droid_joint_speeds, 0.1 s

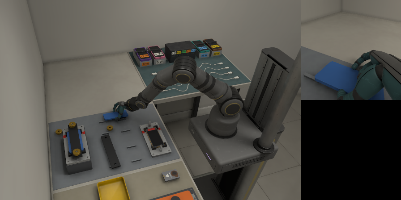R joints 13 47 -23 108 11 -16 70, 499 -305 13, 60 5 -80, -1 -100 -8, 33, tips 13 8 96, 13 71 96, 5 37 55. Torso joints 557. Base. Camera 691 717 988, -27 -72 -64, -95 32 4

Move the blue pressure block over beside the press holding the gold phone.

[-0.07, -0.19, -0.07, 0.06, 0.01, 0.13, -0.05, 0.77, 0.000, 0.000, 0.000, 0.000, 0.000, 0.000, 0.000, 0.000, 0.000, 0.000, 0.000, 0.000, 0.00]
